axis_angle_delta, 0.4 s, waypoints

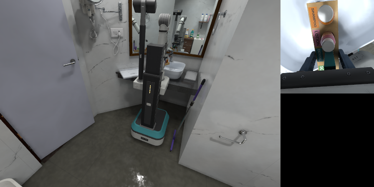R 331 18 925, 0 -1 -100, -51 -86 1, 58. Base. Camera -1141 -257 1434, 77 30 -56, 38 -93 3

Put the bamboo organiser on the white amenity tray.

position: -0.5 15.3 0.0; rotation: 0.05 0.01 -1.00 8.0; gripper: 4.4
base: 0.0 0.0 0.0
